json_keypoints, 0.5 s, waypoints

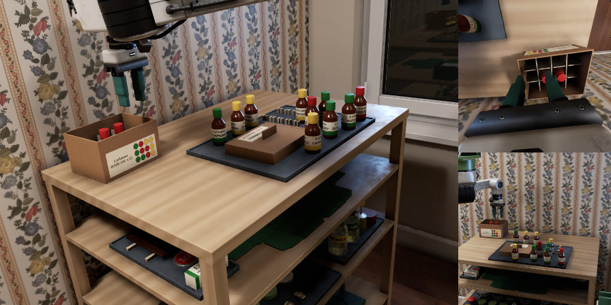R 901 75 164, 0 0 -100, -13 99 0, 42. Base. Camera 50 644 412, 64 -67 -38, -74 -66 -8
{"arm": {"points": [900.9, 75.1, 283.9, 905.0, 44.3, 163.9, 897.2, 105.5, 163.8]}, "base": [0.0, 0.0, 0.000]}

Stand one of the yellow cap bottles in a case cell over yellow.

{"arm": {"points": [818.7, -110.5, 283.8, 826.2, -140.4, 163.8, 811.6, -80.5, 163.8]}, "base": [0.1, 0.1, 0.000]}
